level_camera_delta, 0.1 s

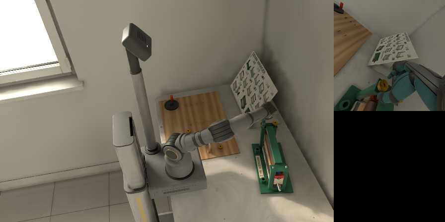R 355 1336 1307, 1 100 0, 22 0 97, 27, tips 13 12 104, 13 67 106, 5 37 62. Base. Camera 2283, -8 67 73, 99 12 0

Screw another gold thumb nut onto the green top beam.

R500502500500500500497t500503500i500496500m500500500 B500500500
